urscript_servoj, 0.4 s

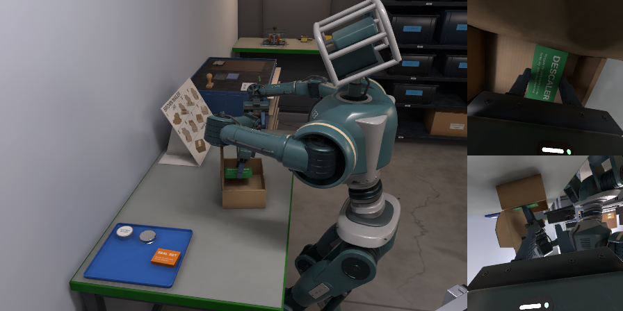R joints 78 47 -89 52 -29 107 -112, 470 -269 173, -45 81 -37, -87 -49 -1, 40. L joints 92 1 -109 88 -97 77 -61, 437 -44 68, 17 11 -98, 50 -86 -1, 55. Torso joints 385. Base. Camera -200 1126 863, 43 -77 -48, -87 -49 -1
servoj([1.3555, 0.8224, -1.5617, 0.9051, -0.5041, 1.8744, -1.9486]) # right
rq_move(162) # right
servoj([1.6139, 0.0167, -1.9025, 1.5308, -1.7001, 1.3465, -1.0669]) # left
rq_move(127) # left
set_torso([0.385])
set_base([0.000, 0.000, 0.0000])

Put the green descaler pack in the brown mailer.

servoj([1.3550, 0.8222, -1.5615, 0.9042, -0.5035, 1.8749, -1.9490]) # right
servoj([1.5274, -0.0095, -1.9639, 1.4689, -1.7726, 1.2766, -1.0599]) # left
rq_move(133) # left
set_base([0.000, 0.000, -0.0002])
